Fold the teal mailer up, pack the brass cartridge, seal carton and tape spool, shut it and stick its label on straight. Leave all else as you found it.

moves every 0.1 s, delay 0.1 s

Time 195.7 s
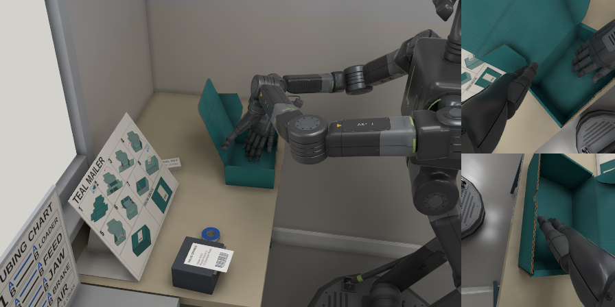C536 R536765633517594528445533423030t555604575i527643597m504655600r483645597l461621588e613712655 L522733583534593487587463467030t555396574i527356597m505346601r482356597l460377585e547674505

L521501486501503502500m499496495e497498479
L521501483501505502500m500497495
L520501480500507502500
L521501476500509501500m500499498
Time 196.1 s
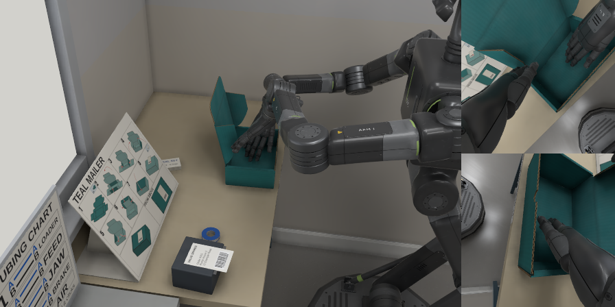C536 R536765633517594528445533423030t555604575i527643597m504655600r483645597l461621588e614713655 L531733576530595487586467461032t555396574i527356597m504341595r482356597l460377585e546674495

L522501473501510501500m500503504
L525500470501511501500m500505507
L526500471500511500500m500505507
L517501482499507499500
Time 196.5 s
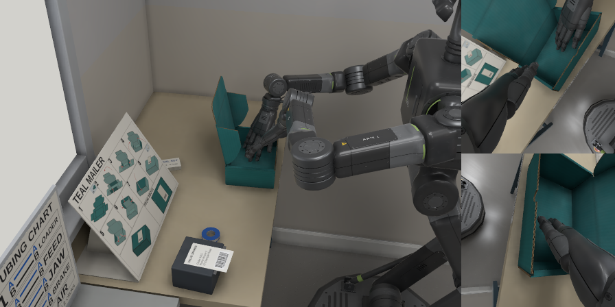C536 R536765633517594528445533423030t555604575i527643597m504655600r483645597l461621588e614712655 L541733564525596484580470448030t555396574i527356597m504344599r482356597l460377585e546674481

hold
hold
Rm498470524
hold
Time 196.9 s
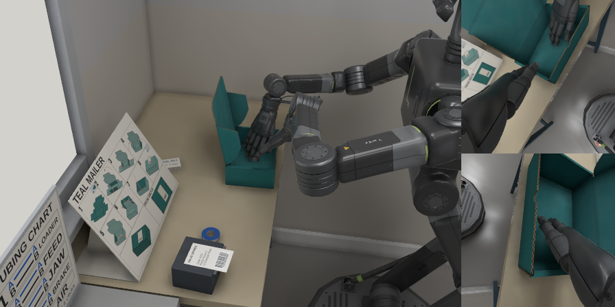C536 R536765633517594528445533423030t555604575i527643597m504655600r483645597l461621588e614712655 L544733561525595482577469445029t555396574i527356597m504346602r482356597l460377585e547674477

hold
L498500502
L497501503
hold
hold
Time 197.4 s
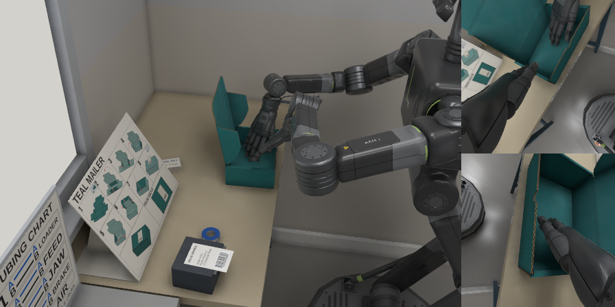C536 R536765633517594528445533423030t555604575i527643597m504655600r483645597l461621588e613712655 L544733561525595482577469445029t555396574i527356597m504346602r482356597l460377585e547674477

L498500501
hold
Li500499498
Lt511508504i499503504m500503502
Lt523533520i497514514m500512511r501505506l501501502
Lt514562538i496524520m500526518r503517515l504506508
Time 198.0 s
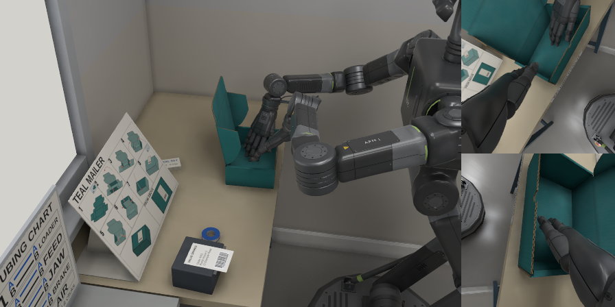C536 R536765633517594528445533423030t555604575i527643597m504655600r483645597l461621588e613712655 L544733561525595482577469445030t558397575i526358599m504347603r482356597l460377585e547674477

Lt480584544i496531521m500533517r504524518l508512513
Lt445581530m500531511r504527516l509514513
Lt451554511i499513506m500520505r502518509l506508507
Lt468527499i499505502m500510502r501513505l503505504
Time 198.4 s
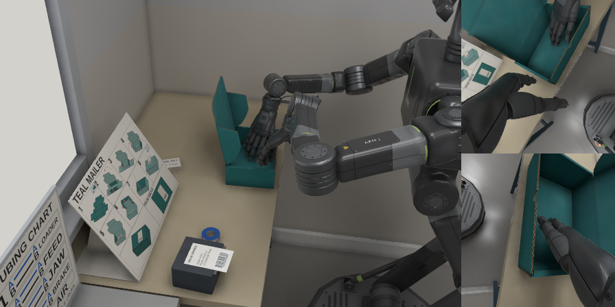C536 R536765633517594528445533423030t555604575i527643597m504655600r483645597l461621588e613712655 L544733561525595482577469445082t550484625i522389622m504384623r487381617l468389597e547674477

Lt487512497r500506502l502504503
Lt492505498
L496494506502498501500t496493500i500505501m500505500r500506500l502505503
L488481516506492505500t498488501i500510501m500511500r500511500l501508504
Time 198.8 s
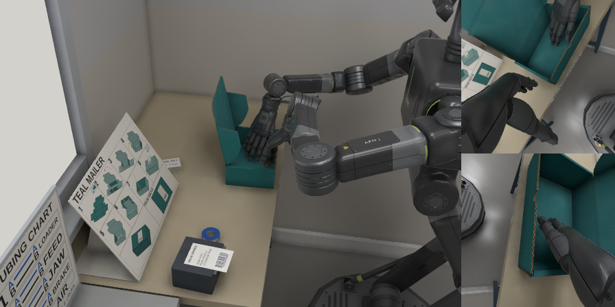C536 R536765633517594528445533423030t555604575i527643597m504655600r483645597l461621588e613712655 L544733561525595482577469445096t517512623i521394624m504393625r487393622l471395602e547674477

L482470524509488508500t500484501i500513501m500512500r500511500l501509504e496487510
L481467527510487509500t500486500i500512500m500512500r500511500l500508504
L481467527510488509500t500488500i500512500m500512500r500511500l500506503
L481467527509488510500t500488500i500511500m500512500r500511500l500509502
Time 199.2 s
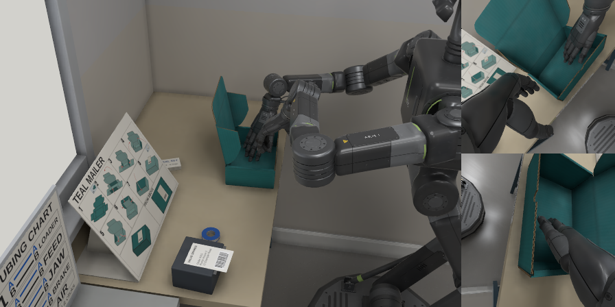C536 R536765633517594528445533423030t555604575i527643597m504655600r483645597l461621588e614713655 L538723570517599496587483454072t515495624i521409626m504407625r487406622l472405607e546670481

L480466527509487511500t500494500i500511500m500512500r500511500l500510501
L480467528509487511500t500496500i500505500m500505500r500505500l500511500
L480467528508488512500t500497500i500504500m500505500r500505500l500505500
Rm498470524 L480467529508488512500t500495500i500503500m500501500r500504500l500503500e500485529
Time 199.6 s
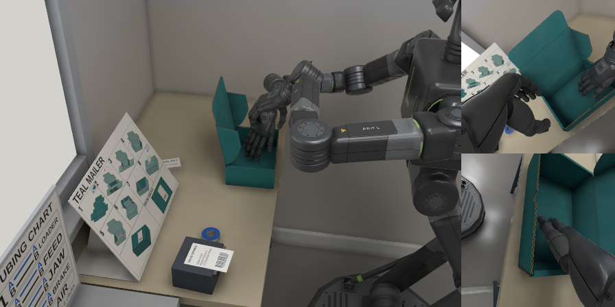C536 R536765633517594528445533423030t555604575i527643597m504655600r483645597l461621588e613713655 L529708582501599512596503471048t515485624i521422626m504421625r488419622l472418609e545666490

L475470528507490509500t500501500i500502500m500501500r500502500e501486527
L464479525505494503500t500497500i500503500m500502500r500502500e502492522
Re490501494 L454487522504497498500t500501500i500499500m500501500r500501500l500501500e502496518
L449492519504499495500i500499500e502496519
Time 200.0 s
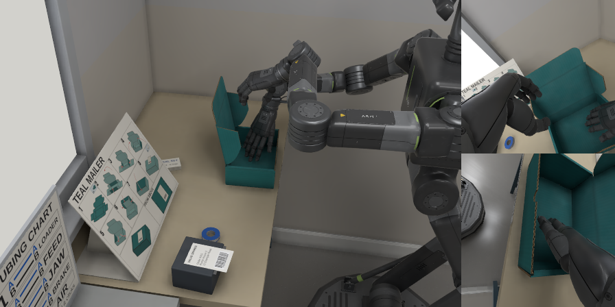C536 R536765633517594528445533423030t555604575i527643597m504655600r483645597l461621588e613712655 L517696594487597520598516485044t515482624i521425626m504423625r488423622l472421609e545661501

Re491503494 L449496518504500493500e504499521
L449494518504501493500e506498527
L457501516504501494500e506492528
L473517513503500496500e506499521
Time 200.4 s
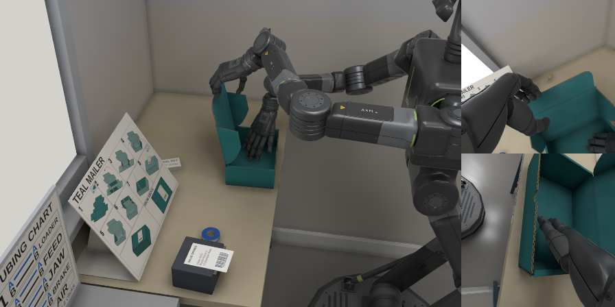C536 R536765633517594528445533423030t555604575i527643597m505655600r483645597l461621587e613712655 L497692602496597525599508487044t515483624i521424626m504424625r488423622l472421609e547659512

L488522510
Rm496469524 L499523507
L502520504
hold
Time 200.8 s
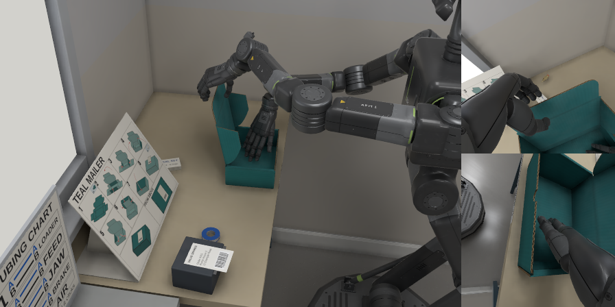C536 R536765633517594528445533423030t555604575i527643597m505655600r483645597l461621587e613712655 L490700607499596528599504487044t515483624i521424626m504424625r488423622l472421609e549661518

hold
L499500500
hold
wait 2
L499501500
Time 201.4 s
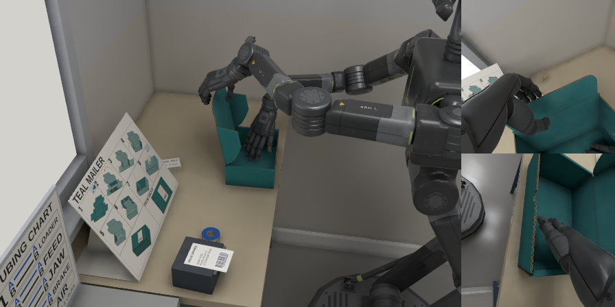C536 R536765633517594528445533423030t555604575i527643597m505655600r483645597l461621587e614712655 L491703607499596528599505487044t515483624i521424626m504424625r488423622l472421609e549662518

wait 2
Rm496470523 L499500500
hold
Lt500498500i500503500m500502500r500503500l500503500
Lt500495500i500505500m500505500r500506500l500506500
Li500505500l500506500
Lt500496500i500506500m500505500r500506500l500506500
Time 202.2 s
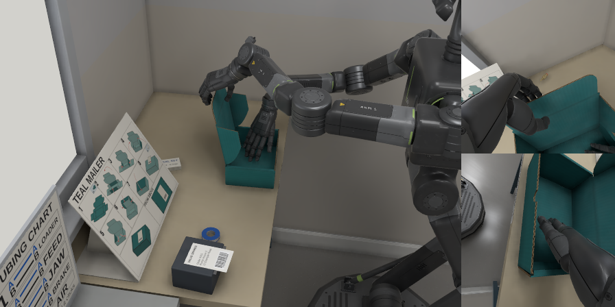C536 R536765633517594528445533423030t555604575i527643597m504655600r483645597l461621587e614712655 L491703607499596528599505487037t515480624i521428626m504427625r488428622l472426609e549662518

Lt500496500i500506500m500505500r500506500l500505500
Lt500496500i500506500m500505500r500506500l500505500
Lt500496500i500506500m500505500r500506500l500505500
Lt500496500i500506500m500505500r500506500l501505500
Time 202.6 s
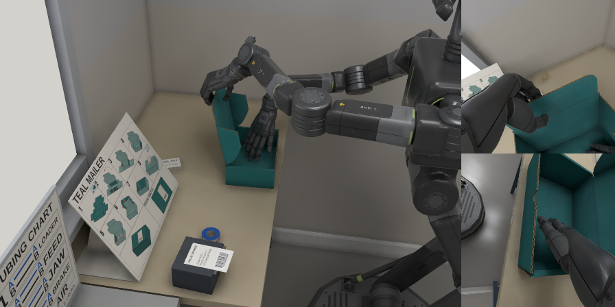C536 R536765633517594528445533423030t555604575i527643597m504655600r483645597l461621587e614712655 L491703607499596528599505487026t515475624i521435626m504433625r488435622l472432609e549662518

Lt500495500i500506500m500505500r500506500l501505500
Lt500495500i500506500m500505500r500506500l500505500
Lt500495500i500506500m500505500r500506500l500504500
Lt500495500i500506500m500505500r500506500l500505500
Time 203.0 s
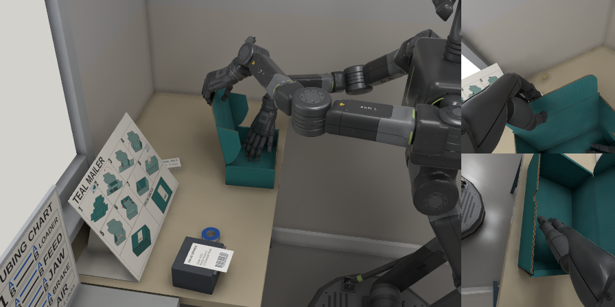C536 R536765633517594528445533423030t555604575i527643597m504655600r483645597l461621587e614712655 L491703607499596528599505487013t515469624i521442626m504439625r488443622l472439609e549662518

Lt500495500i500506500m500505500r500506499l500505500
Lt500495500m500505500l500505500
Lt499495500i500503499m500505500l500504500
Rm496471523 Lt500496499i500505499m500501500r500502500l500504500
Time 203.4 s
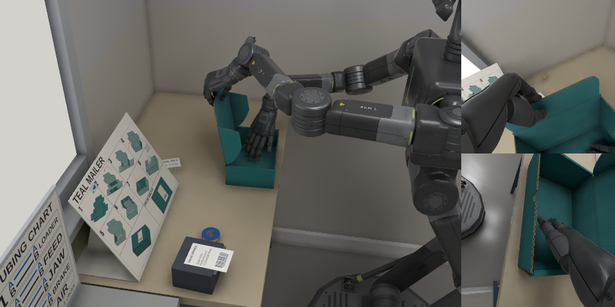C536 R536765633517594528445533423030t555604575i527643597m504655600r483645597l461621587e614712655 L491703607499596528599505487002t515464625i521448626m504446625r487449621l472445609e549662518

Lt501486495i499510496m500502498r500504500l500506500
Lt503476490i499515494m500504497r501503499
Lt503472487i498517493m500505497r501505498l501502499
Ll502503499
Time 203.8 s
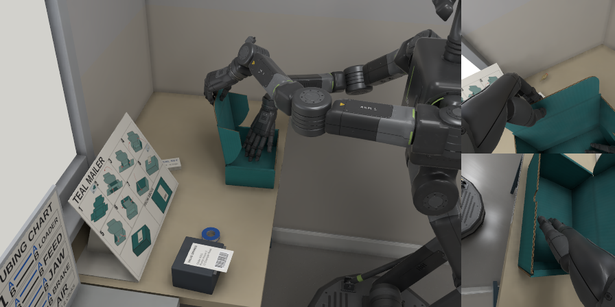C536 R536765633517594528445533423030t555604575i527643597m504655600r483645597l461621587e614712655 L491703607499596528599505486000t516463624i523450626m504449624r488450622l472449610e549662518

L500500501t502472487i495517492l501502499
L504500500501500507500
L509500499502500515500
L512500498503500518500
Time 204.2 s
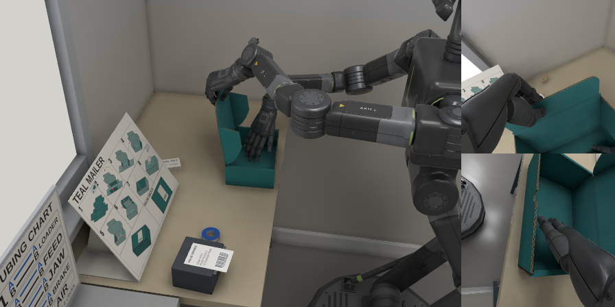C536 R536765633517594528445533423030t555604575i527643597m504655600r483645597l461621587e614712655 L492702607493596529598512486000t516463624i522450626m504450623r487451622l472450609e548663516

L512501498503500518500
L512502498502499519500e498505488
L512502499502499519500e499506491
L515503498502499519500e499507494
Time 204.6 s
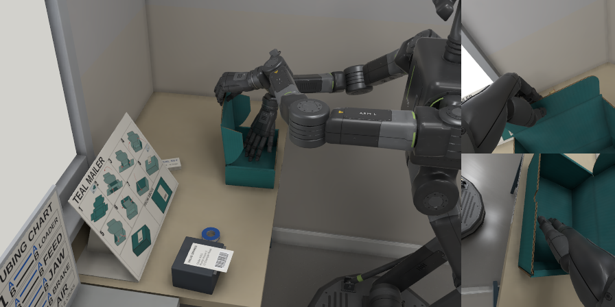C536 R536765633517594528445533423030t555604575i527643597m504655600r483645597l461621587e614712655 L497702606467589532591539487000t516463624i522450626m504450623r488451622l472450609e546665509

L519505497503500519500
L520506497503500519500
L518508498502499519500
L513509498502499519500
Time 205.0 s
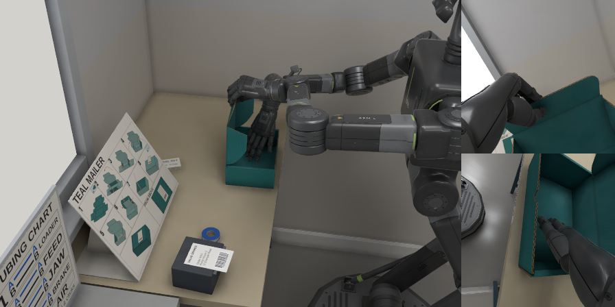C536 R537765633517594528445533423030t555604575i527643597m504655600r483645597l461621587e613713655 L505702605444575536577563489000t516463624i522449626m504450623r488451622l472449609e546669507

L509510499503499519500e504514507
Rm498471523 L506511499503499519500e505514509
L504512499502499519500i497518492m500503499r501505498l502502499e506516511
L504516499502499519500e507519512
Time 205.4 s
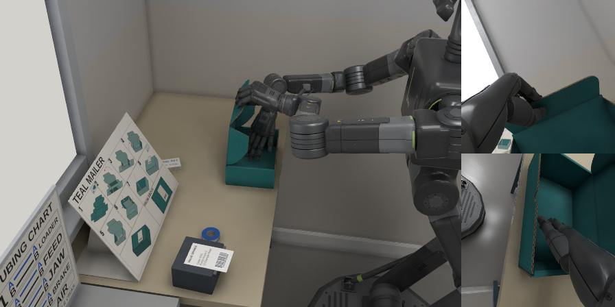C536 R537765633517594528445533423030t555604575i527643597m504655600r483645597l461621587e613712655 L510704604424553539554584492000t516462624i522449626m504449624r487451622l472449609e548676510

L504519499503499520500e509527511
Rm498472523 L504521499503499519500e512536507
L505525499503499518500e516543505
Rl500500499 L504527499503499517500t503474488r501507496e519541506
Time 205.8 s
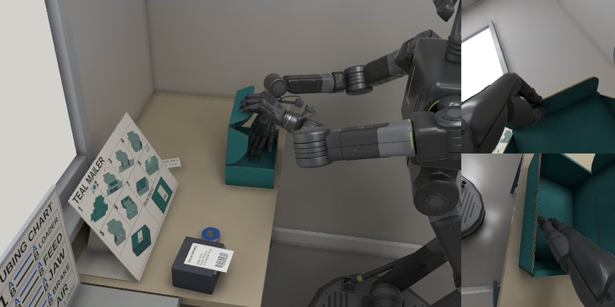C536 R537765633517594528445533423030t555604575i527643597m503655600r483645597l461621587e613713655 L513709604414530540531595496000t515462624i521450626m504449624r487450622l473449609e551684512

L503528499502499516500e520537508
Rm499472524l500500499 L501520499501499510500e514524506
Rl499503496 L498513500i498516493l501500500
Rm499471524 L496509500500500499500
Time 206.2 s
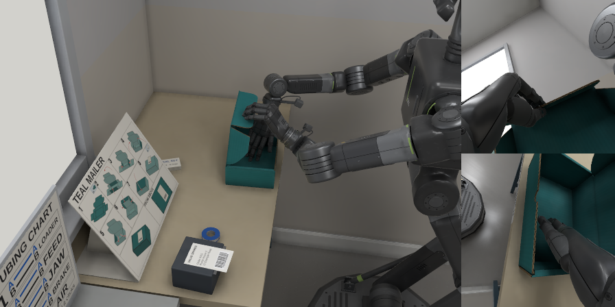C536 R537765633517594529445533423031t555604575i527643597m504656599r483645597l461619590e613713655 L516715604409510540511599499000t515462624i521450626m504448624r486448622l473450609e557698515

Rm499472524
Rm499471524 Lt504473488m501505498l499500500
Lt503478491i496514494m501504498r502507497
Rm499470524 L496506500499500496500t501491497i498505498m500501499r501503499l500501500
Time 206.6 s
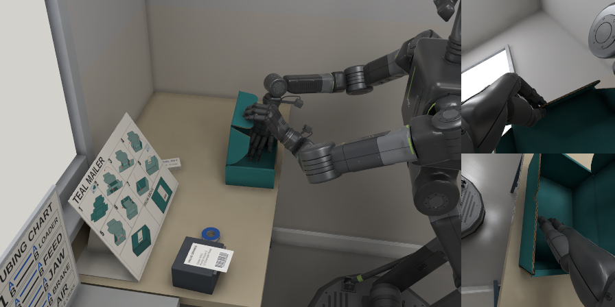C536 R537765633517594529445533424031t555604575i527643597m504656599r483645597l461620588e613712655 L516715604409509541510600499000t515463624i523451625m504448624r486448622l473449609e558699515

Rm499470524 L497505500t499500500i499499500m499499500r500499500l501500500e501504495
Rm499469524 L498503501499500496500t499501500i499498501m499498501l501498500e502506494
L498501500t500501500i500498501m500498501r499498500l500497500e501506494
L499499500499500497500t500501499i500497501m500497500r500498500l500497500e501505494
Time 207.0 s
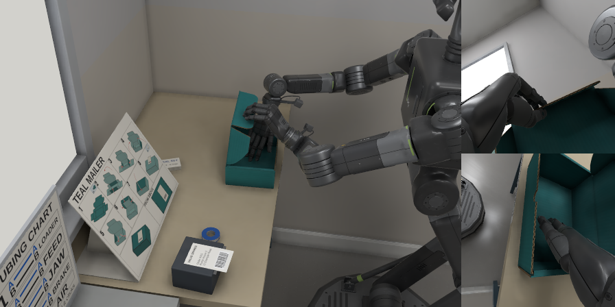C536 R536765633517594528445533423030t555604575i527643597m505655600r483645597l461621588e613712655 L516715604410512541513599499002t515465625i524449626m504447624r487446622l473448609e558700513

L499499500499499497500t500504500i500495500m500495500r500495500l499494500e501505494
L498499500499499497500t500509500i499484500m500489500r500491499l500486500e501504495
L499499500499499497500t500513500i498478497m500484500r501483498l500482500e501504495
L499496500499499495500t500516500i497474494m500484500r501484499l500483500e500501495
